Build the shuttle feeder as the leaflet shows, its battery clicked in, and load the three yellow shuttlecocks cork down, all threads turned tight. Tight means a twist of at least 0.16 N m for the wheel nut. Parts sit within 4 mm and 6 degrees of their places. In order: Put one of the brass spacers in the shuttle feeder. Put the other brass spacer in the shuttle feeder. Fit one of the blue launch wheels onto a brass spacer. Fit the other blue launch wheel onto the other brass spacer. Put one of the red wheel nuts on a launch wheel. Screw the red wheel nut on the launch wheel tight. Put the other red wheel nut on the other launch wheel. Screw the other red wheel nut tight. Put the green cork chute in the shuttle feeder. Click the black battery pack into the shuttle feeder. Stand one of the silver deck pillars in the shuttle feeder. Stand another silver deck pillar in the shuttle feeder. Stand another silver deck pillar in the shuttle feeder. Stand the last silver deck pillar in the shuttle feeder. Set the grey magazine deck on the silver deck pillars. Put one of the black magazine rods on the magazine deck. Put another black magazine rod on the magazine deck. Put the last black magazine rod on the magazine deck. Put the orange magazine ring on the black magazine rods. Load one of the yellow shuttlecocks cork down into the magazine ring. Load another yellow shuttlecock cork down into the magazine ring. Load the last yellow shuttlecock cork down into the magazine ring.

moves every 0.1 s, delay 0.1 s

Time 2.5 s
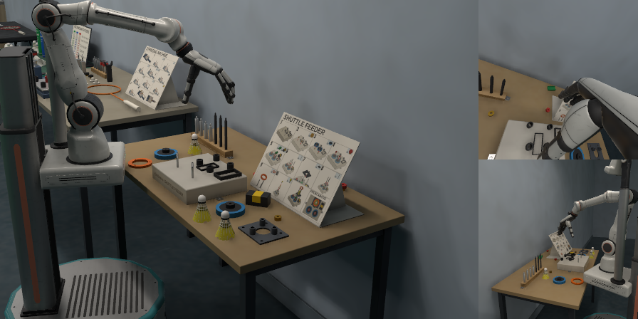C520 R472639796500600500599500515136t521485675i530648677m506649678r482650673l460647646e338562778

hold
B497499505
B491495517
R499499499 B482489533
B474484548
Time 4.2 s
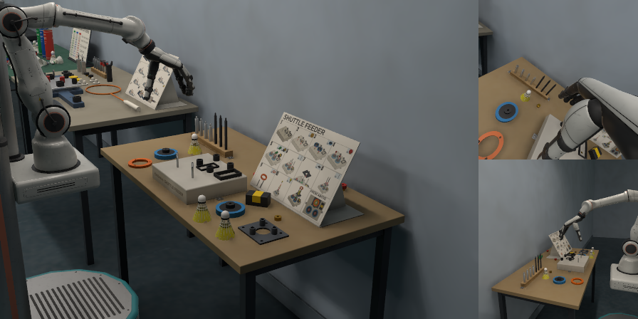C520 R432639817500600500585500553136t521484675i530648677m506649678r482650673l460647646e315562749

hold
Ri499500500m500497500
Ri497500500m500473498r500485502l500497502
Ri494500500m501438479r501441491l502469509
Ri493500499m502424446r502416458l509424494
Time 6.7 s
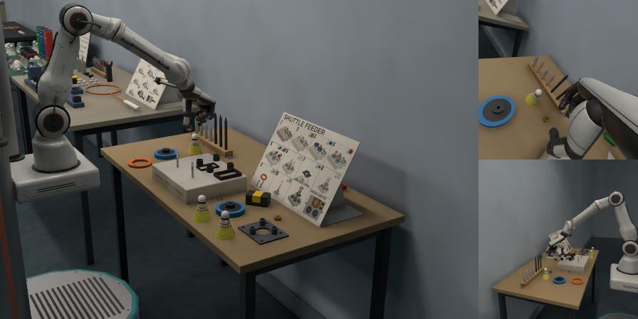C520 R459686839498600498552502585029t522530660i524597656m509562606r486557594l470555585e368566773

R519545514502489498500i500498500
R516544512502490499500t501503498
R512540509502492499500
R508531506501495499500t501504500
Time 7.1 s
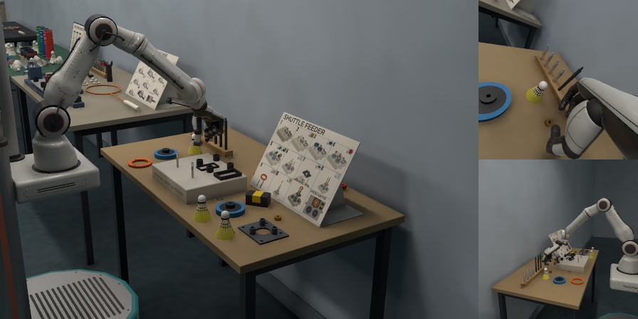C520 R466705844499600499539501592023t524535654i524596656m509562606r486557594l470555585e385576780

R505520503501497499500t500503500i500498500m500500499
R502510501t500505499i500496499m500500497r499501497l501501497
Rt500501500i500499500m500501500r499500500l501500500
Ri500501500m500500501r500500501l500500501
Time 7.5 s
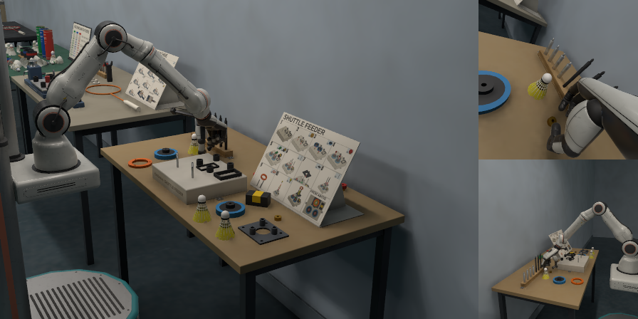C520 R468711845499600500536501593017t524539654i524593656m509562604r486557592l470556583e389580781

hold
R499499500
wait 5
R499498499
hold
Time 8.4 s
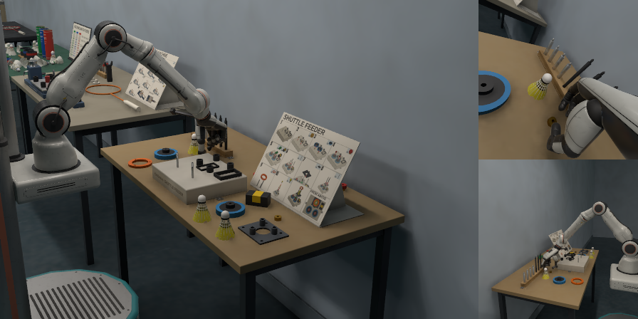C520 R468711846500600500537500593019t524538655i524595656m509562605r486557594l469555585e389579781

hold
hold
R499501499
R499503498
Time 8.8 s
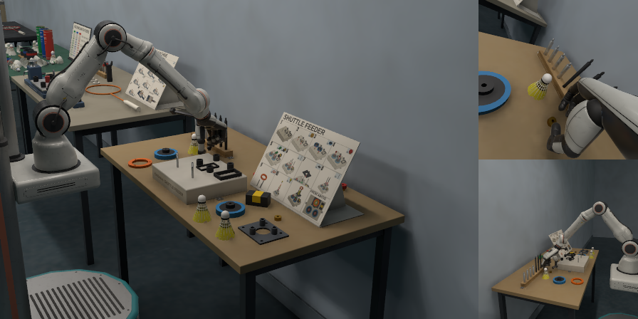C520 R468711845500600500537500593019t524538655i524595656m509562605r486557594l469555585e389579781

R499507497
R499510497
R498512498
R499512499t500503500i500497500
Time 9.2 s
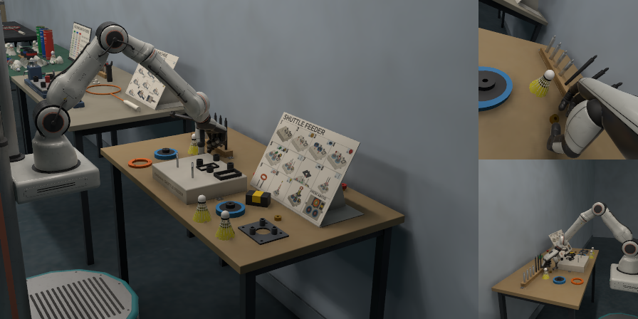C520 R468715845499600500537500593019t524538655i524595656m509562605r486557594l469555585e390581782

R499510499t500505500i500495500
R499506499
Ri501495500
Ri501495500
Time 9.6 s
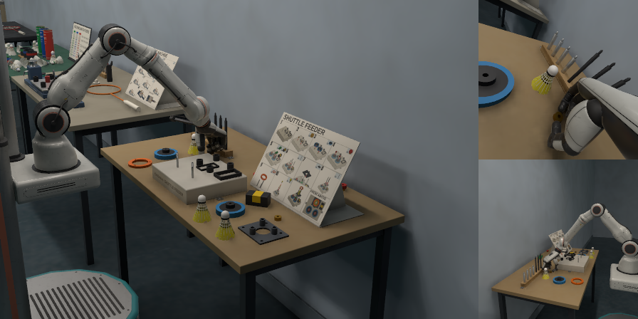C520 R467718844499600500537500593012t524543655i525591656m509561605r486557594l469555585e392582782

Rt500501500
R500500500t500502500i500495500
Rt500504500i500495500
Rt501499500i499500500
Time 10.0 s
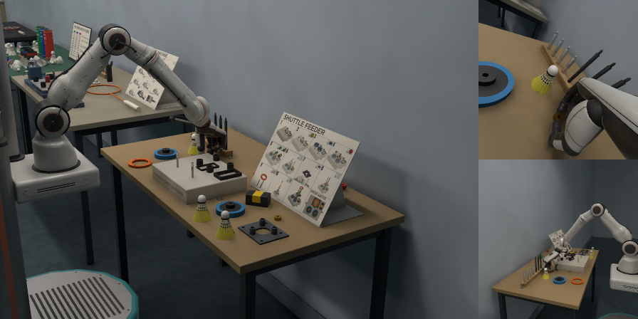C520 R468718845500600500537500593009t524544655i525586656m509561605r486557594l469555585e392582782

R499500499t501502499i500499499m500500499r500500498l501500499
Rt501504498i501497498m500500495r500500496l501501496
Rr500500496
R499498499t500504498i501496499m500500495r500500496l501501496
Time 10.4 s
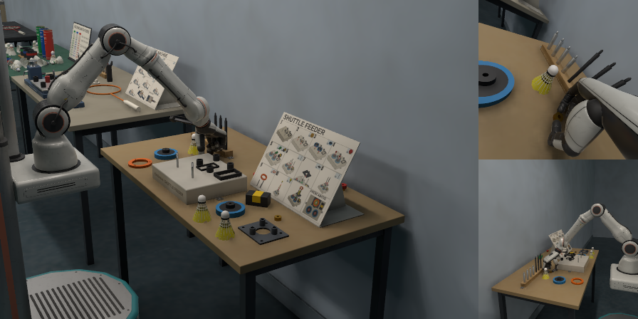C520 R467718845500600500537500593008t525545654i526586656m509562602r486557591l470556582e392582782

R499496499i500496499m500500496r500500496l501501496
R500493500t500504499m500500496r500500496
R500491500m500500496r500501496l500501497
R499489498i501496499m500500496r500501496l500501497
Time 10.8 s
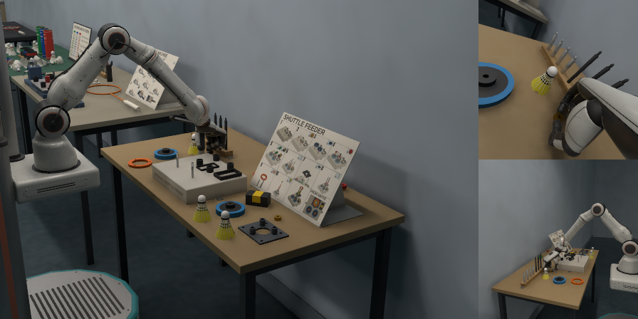C520 R468717845500600500537500593007t524545654i525585656m509562596r486557586l470557578e391582782

R498486496t501505499m500500496r499501496l500501497
R497483492m500500496r499501496l500501497
R495479488
R492476480m500502498r500502498l500501498
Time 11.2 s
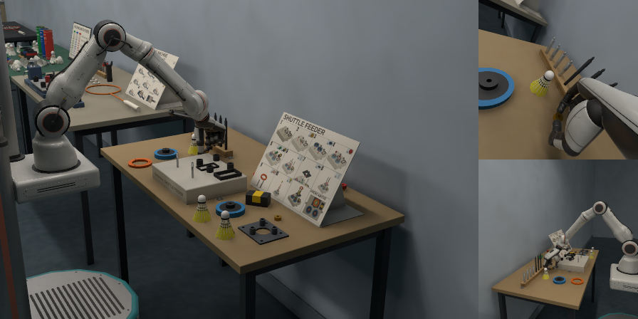C520 R467710842500600500537500593007t524546655i526585657m509562591r486558581l469559574e388579780

R489474472
R486473464
R484473459i501495498m500501499r499502499
R483473457
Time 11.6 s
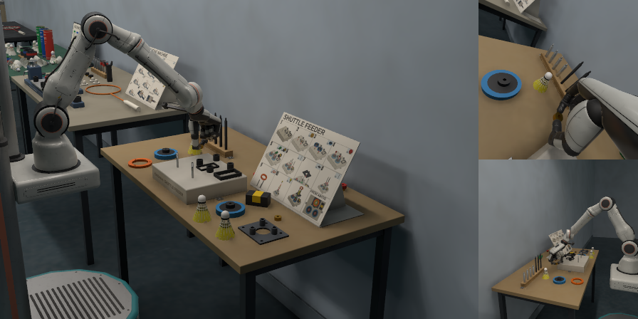C520 R461698827501600501537499593008t524546655i526585657m509564590r486560580l469560573e376569771

R483474456
R482476455
R482477455
R482478454
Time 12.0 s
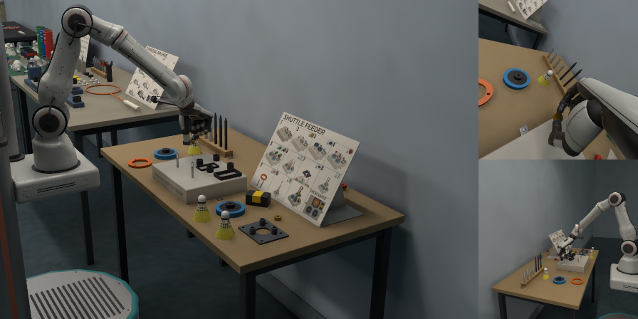C520 R454687808501600501537499593008t524546655i526585657m509564589r485561580l469560572e362563763

R482480454
R482485455
R484491458
R488502467
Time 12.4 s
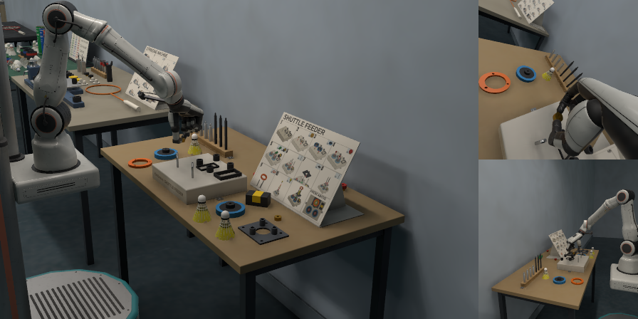C520 R446680789501600501537498593008t524546655i526585657m509564589r485561580l469560572e352560758

R491511476
R495513488
R498510495
R499505499
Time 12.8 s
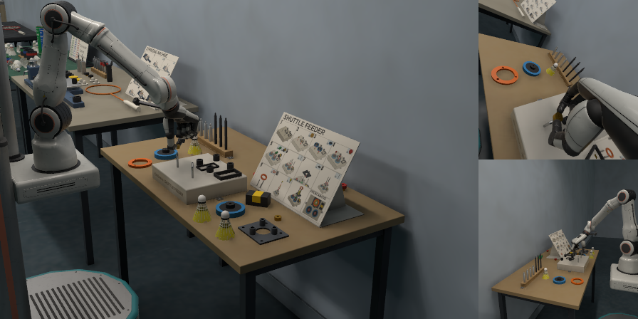C520 R444685782500600501537500593008t524546655i526585657m509564589r485561580l469560572e353560757

hold
R500499500499500500500
R500499500
hold
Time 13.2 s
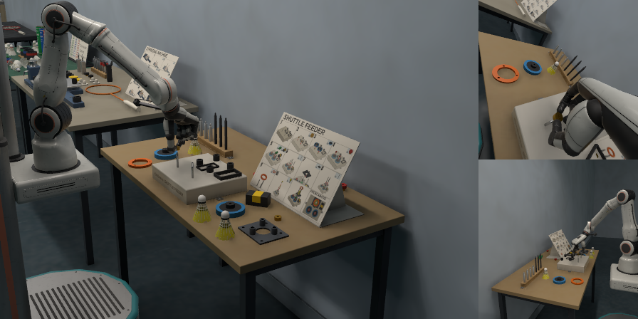C520 R444685782500600499537501593008t524546655i526585657m509564589r485561580l469560572e354561757

hold
hold
R500501500
R500502499501500499500
R500503499501500498500
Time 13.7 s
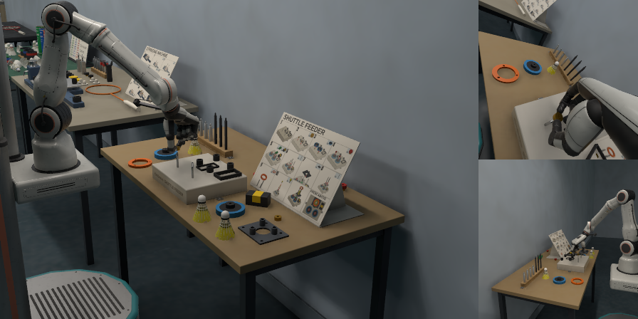C520 R444686782500600500537500593008t524546655i526585657m509564589r485561580l469560572e354561757

R500504499501500498500
R500504500
R500504500
R500505500
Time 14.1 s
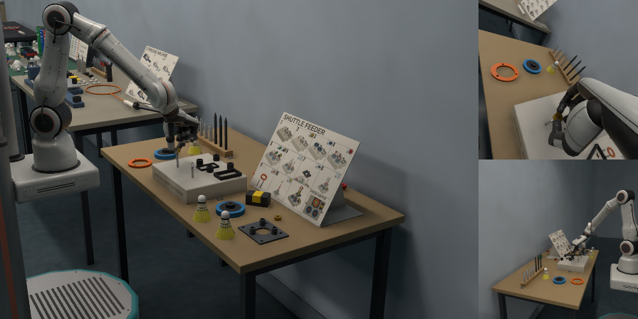C520 R444688782502600501537499593008t524546655i526585657m509564589r485561580l469560572e355561757

R500506500
R500504500
R499502500
R499500500500500499500
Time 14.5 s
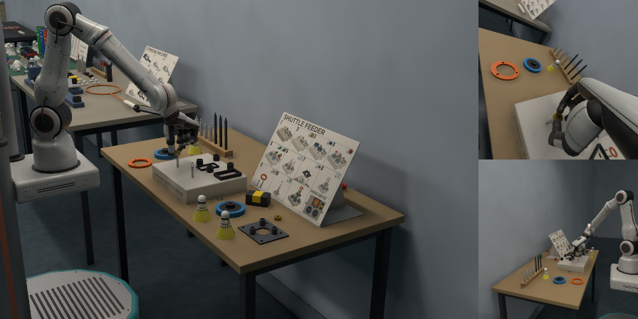C520 R445690782502600501537499593008t524546655i526585657m509564589r485561580l469560572e356561757

hold
hold
R500500499
hold
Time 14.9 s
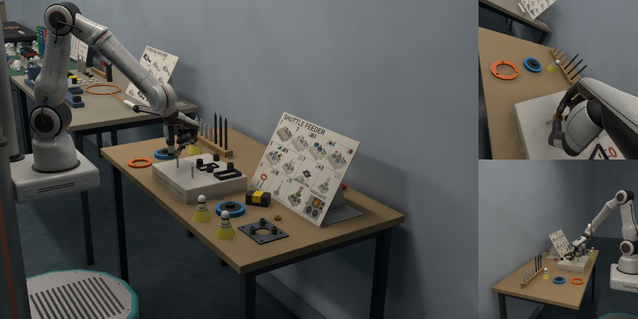C520 R445690782502600501537498593008t524546655i526585657m509564589r485561580l469560572e356561757

R500503500
R499506500
R499511500
R500516500
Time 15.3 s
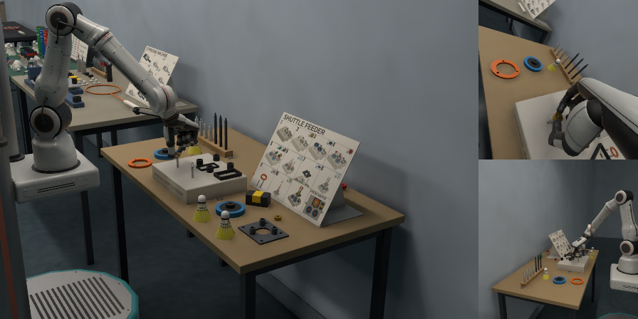C520 R445693782502600501537498593008t524546655i526585657m509564589r485561580l469560572e358562757

R499519500
R499519500
R499516500
R500512500
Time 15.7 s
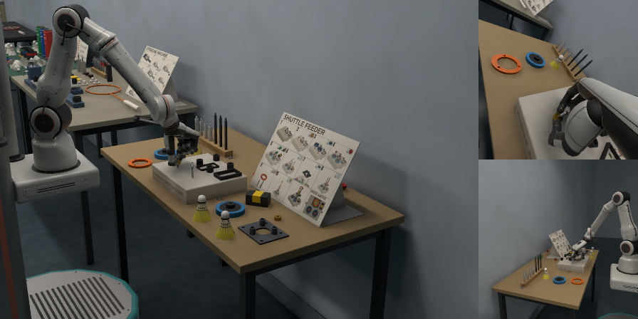C520 R444701782502600501537499593008t524546655i526585657m509564589r485561580l469560572e364563756

R500507500
R500503500
R499501500
hold
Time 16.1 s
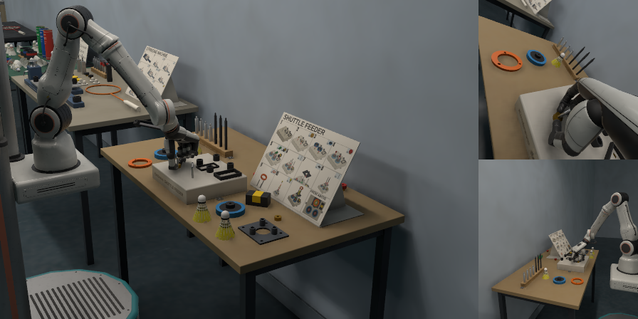C520 R445703782502600501537498593008t524546655i526585656m509564589r485561580l469560572e366564756

hold
Rt501502499i500498499
R500499500t500499500i500499500
Ri500501500
Rt500499500i500502500
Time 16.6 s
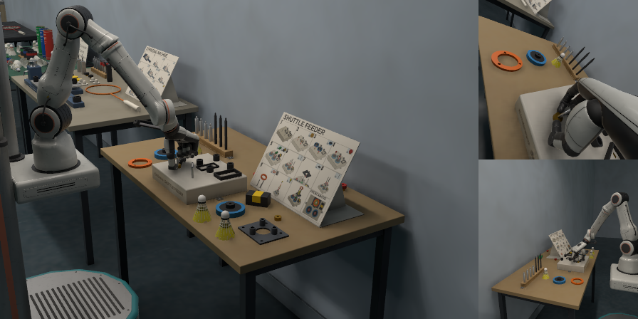C520 R445703782502600501537498593010t524544655i526585656m509564589r485561580l469560572e366564756

Rt500498500i500503500
Rt500497500i500503500
Rt500493500i499507500m500498506r500497504l501497503
Rt500496500m500497510r501496505l500498504
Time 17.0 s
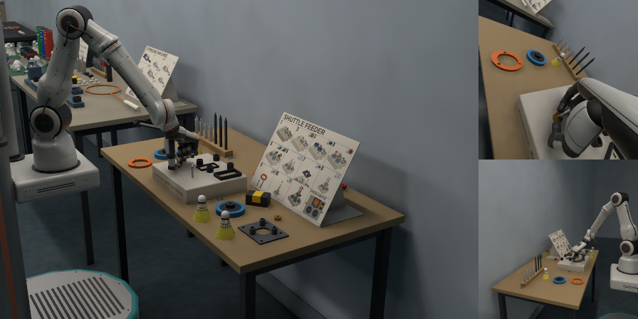C520 R445703782502600501537498593015t524540655i526590656m509564590r485560581l469559573e366564756

Ri499505500m500497511r500498509l501497508
R499495499i499502500m500500509r500499506l500500505
R499490499m500501506l501499503
R499481500m500501504r500500503l501500502
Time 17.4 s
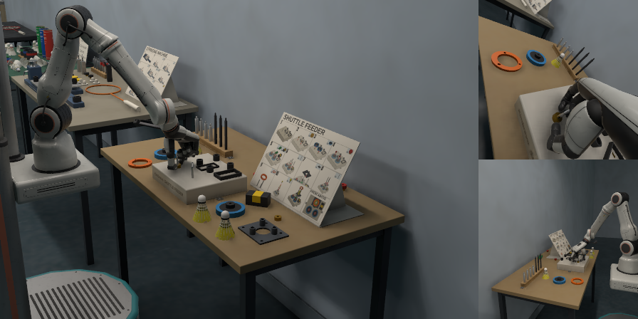C520 R445701782502600501537498593019t524538655i524595656m509562603r486557589l469557580e364563756

R500474500i500501500r500500503l501500502
R501469498500502500500r500500503l500500502
R503469494501504501500r500500503l500500502
R509473484501508501500
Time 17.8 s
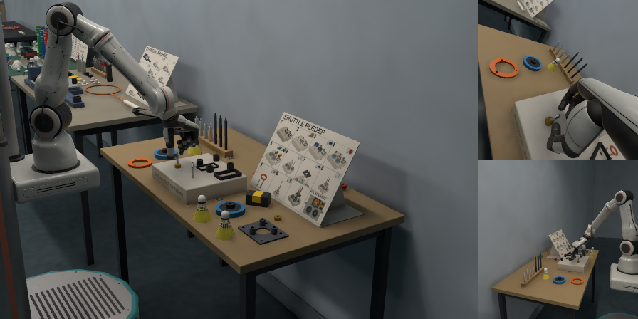C520 R445689781503600501539498592019t524538655i524595656m509562605r486557592l469556583e355561757

R516481474500512501500l501500502
R521491465500515501500l501499501
R525500460500518500500
R528506457500519500500
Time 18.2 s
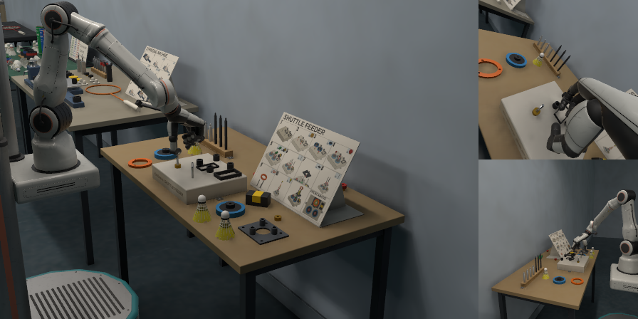C520 R454684767502600502559497581019t524538655i524596656m509562605r486557594l470555584e356561754

R528509457499518500500
R530510458499518500500
R531510461499518499500
R534510462499518499500
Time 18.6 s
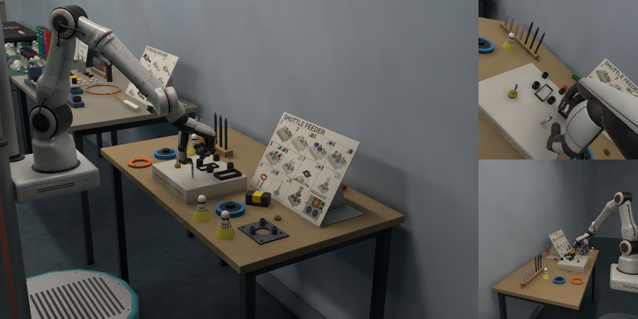C520 R467688749501600502578498562019t524538655i524596656m509562605r486557594l470555584e365564749

R536509463499519499500
R538509465498519499500
R539508467498518499500
R540508469499518499500
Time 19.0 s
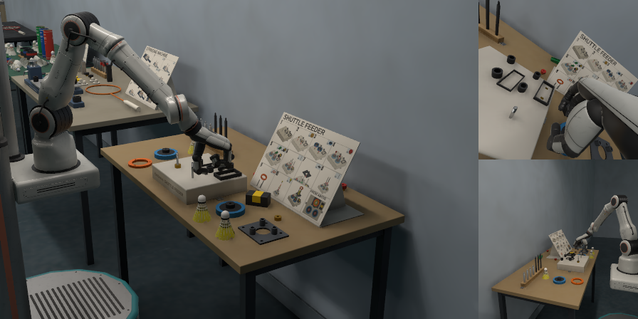C520 R484692733500600502592499538019t524538655i524596656m509562605r486557594l470555584e376569744

R541507469499518499500
R541507470498518498500
R541506472498518498500
R540506474498517499500
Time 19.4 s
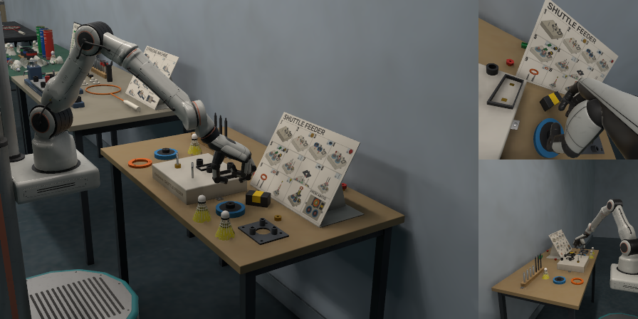C520 R499696722500600502599500515019t524538655i524596656m509562605r486557594l470555584e384575741

R539505475498516499500
R537506477498516498500
R536507478498516498500
R535509478499515498500
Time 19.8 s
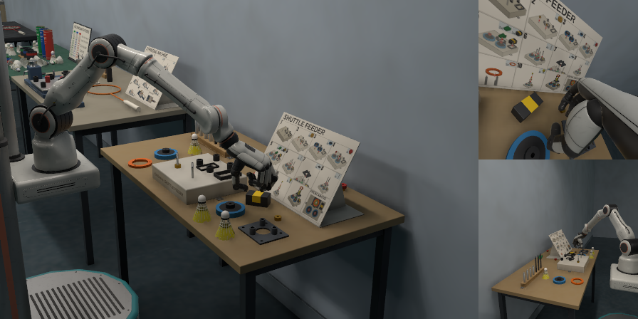C520 R518699709499600502599501488019t524538655i524596656m509562605r486557594l470555584e398588737

R535512478499515499500
R532517480498514499500
R527520484498512499500
R518518490498509498500
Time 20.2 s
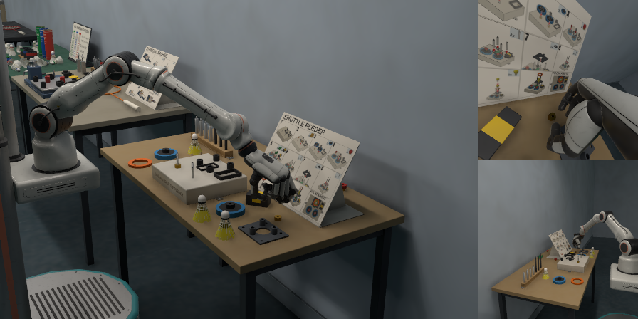C520 R532706700498600502595502468019t524538655i524596656m509562605r486557594l470555584e409602735

R510513495498505498500
R504506498
hold
hold
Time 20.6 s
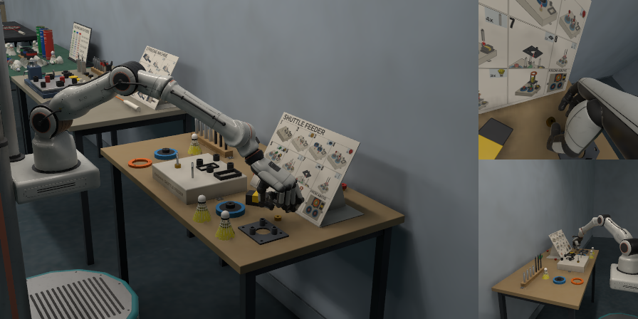C520 R535710698500600501593501463019t524538655i524596656m509562605r486557594l470555584e411606734

hold
R499499501
hold
hold
hold
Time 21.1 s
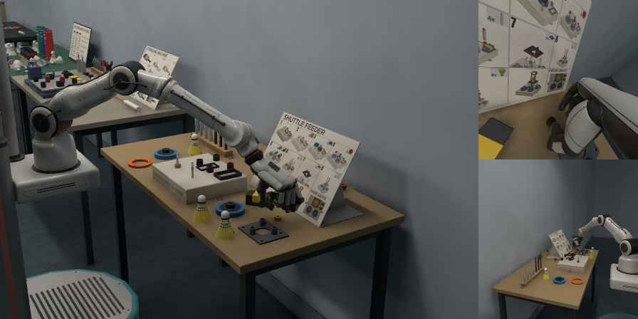C520 R535710699500600500593500463019t524538655i524596656m509562605r486557594l470555584e411606735

hold
hold
R499498501
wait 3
R498500501
R498503501
R498508502
R498513502
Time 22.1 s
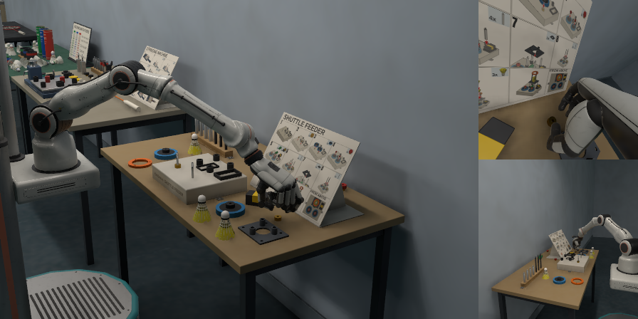C520 R535711699500600500593500463019t524538655i524596656m509562605r486557594l470555584e411606735

R498515501
R498513500500500500500t500503500i500497500
R498509500t500505500i500495500
R499504501
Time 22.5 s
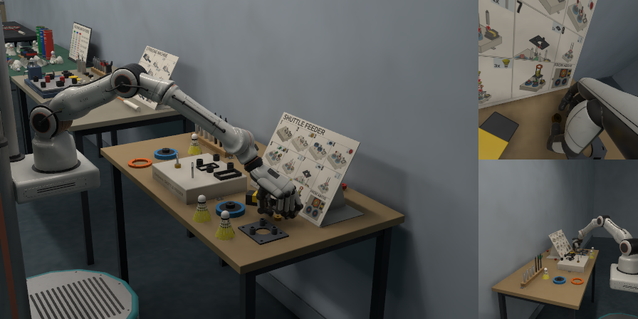C520 R534718699500600501593501463017t524540655i524594656m509562605r486557594l470555584e412609734

Ri500495500
Rt500501500i500495500
R499500500t500501500
Rt500502500i500495500
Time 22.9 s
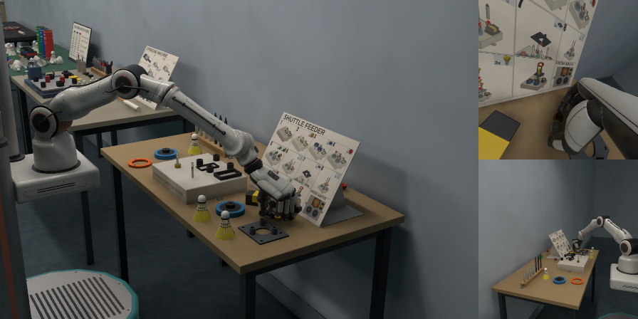C520 R534718700500600500593500463011t524543655i525589656m509562605r486557594l470555584e412609734

Rt500504500i500495500
hold
Rt500500499i500499500
Rt501502498i501498498m500500498r500500497l500501498
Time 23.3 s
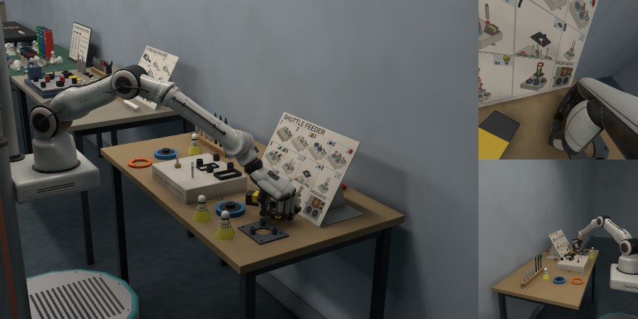C520 R535718699500600500593500463007t524545655i525585657m509562605r486557594l470555584e412609734

Rt501503498i501496498m500500495r500500496l501500496
R498498500r500500496l501501496
R498496500t500504498m500500495r500500496l501501496
R499493500t500505499i500496499m500500496r500500496l501501496
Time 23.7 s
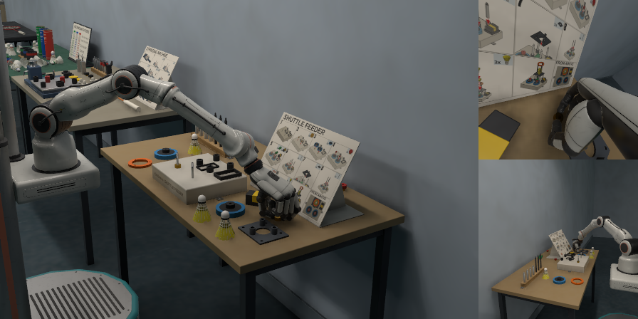C520 R534718699500600501593500463007t525545654i526585656m509562600r486557590l470556580e412609734

R499490501m500500496r500501496
R498487501m500500496r500501496l500501497
R496485503500501500500m500500496r500501496l500501497
R492483506m500500496r500501496l500501497
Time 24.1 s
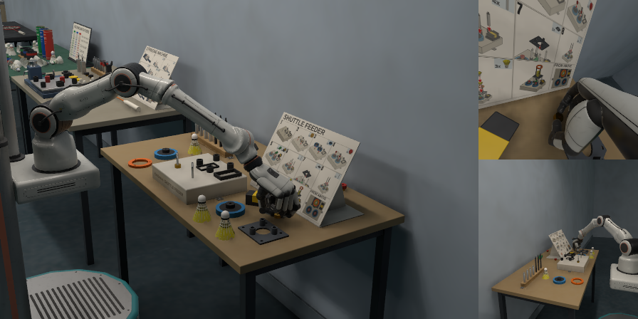C520 R534714700500600500593500463006t524546655i525585656m509562595r486558585l470558576e411606735

R488480509500502500500m500500496r499501496l500501497
R480477514500503501500
R473475520500503501500m500502498r499502498l500501499
R467475526500503500500
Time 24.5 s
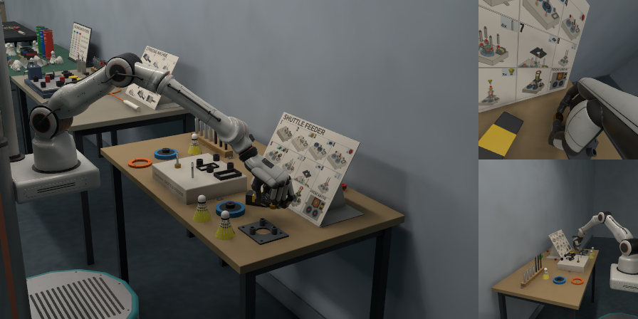C520 R527706704500600501592500460006t524546655i525585656m509562590r486559580l469559573e404594739

R462477529500503501500
R459478530500504502500
R458479531500504502500
R458481531500504502500
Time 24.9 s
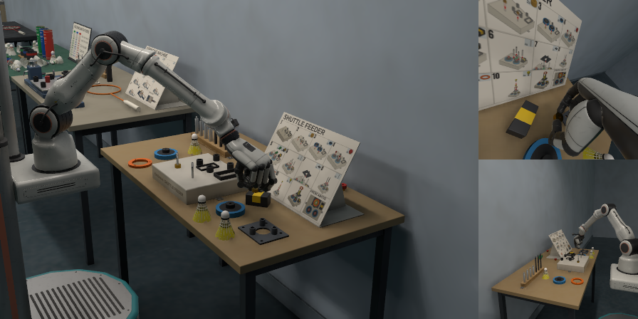C520 R514698715501600500590499455007t524546655i525585656m509564590r485560580l469559573e394581745

R459482531500504502500
R458481532501504502500
R457481532501504502500
R458482531500504502500
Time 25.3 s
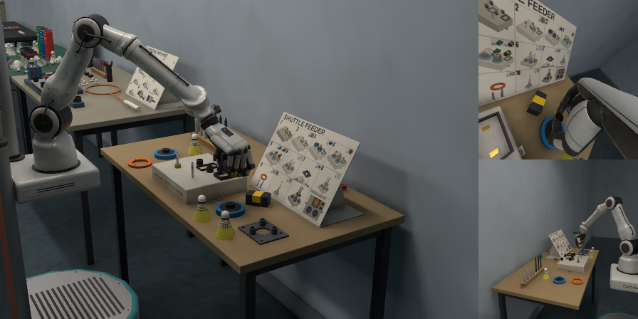C520 R493688730501600500586499449007t524546655i525585656m509564590r485560580l469559573e373567754

R459483531500503502500
R458484532501503502500
R458486532501504502500
R459491531501504502500
